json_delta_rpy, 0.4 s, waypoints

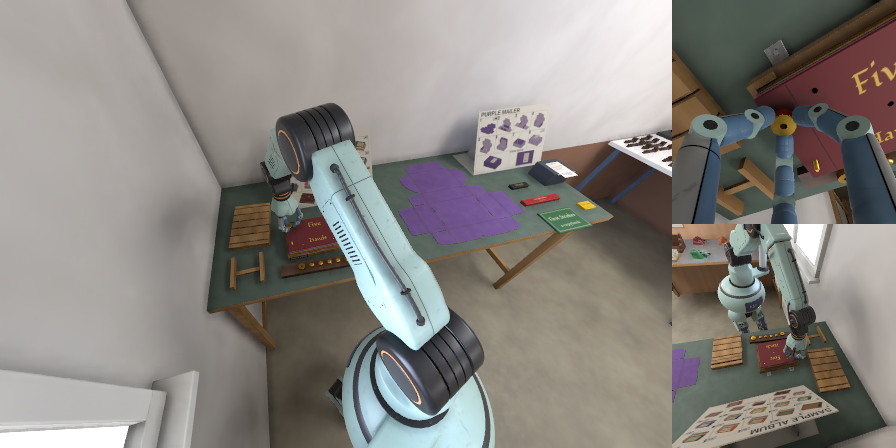R 558 -96 70, 0 1 -100, -100 -1 0, 20, tips 0 -18 146, 15 9 146, -16 9 146. Base. Head -43 50. Camera 26 157 731, 47 -45 -76, -69 -73 0

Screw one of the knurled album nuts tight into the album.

{"arm": {"position": {"x": 0.3, "y": 0.7, "z": -0.3}, "rotation": {"roll": 0.0, "pitch": 0.0, "yaw": 29.8}, "grip": 0.20, "thumb": {"thumb_x": 0.0, "thumb_y": -3.5, "thumb_z": 0.0}, "index": {"index_x": 3.0, "index_y": 2.0, "index_z": 0.0}, "middle": {"middle_x": -3.0, "middle_y": 2.0, "middle_z": 0.0}}, "base": {"forward": 0.3, "left": 0.0, "turn_left": 0.0}, "head": {"pan": 0.1, "tilt": 0.0}}
